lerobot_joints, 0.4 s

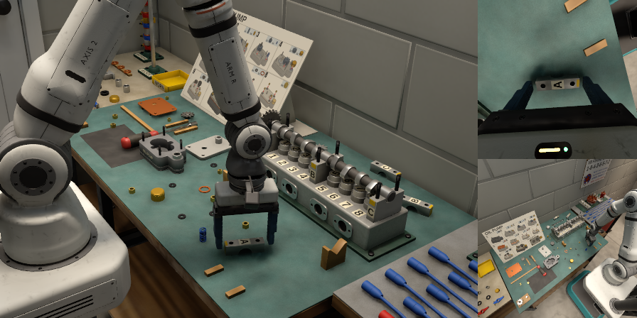R joints 18 26 137 -1 17 -84, 396 -112 28, -1 0 -100, -91 41 1, 89. Torso joints 483. Base. Camera -135 -857 709, 50 72 -48, 83 -56 1
{"j1.pos": 18.4, "j2.pos": 26.3, "j3.pos": 136.7, "j4.pos": -0.6, "j5.pos": 17.5, "j6.pos": -83.6, "grip.pos": 81, "t1.pos": 482.5, "forward.pos": 0.0, "left.pos": 0.0, "turn_left.pos": 0.0}

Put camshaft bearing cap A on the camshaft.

{"j1.pos": 18.4, "j2.pos": 26.9, "j3.pos": 136.8, "j4.pos": -0.6, "j5.pos": 16.8, "j6.pos": -83.7, "grip.pos": 60, "t1.pos": 482.6, "forward.pos": 0.1, "left.pos": 0.0, "turn_left.pos": 0.0}
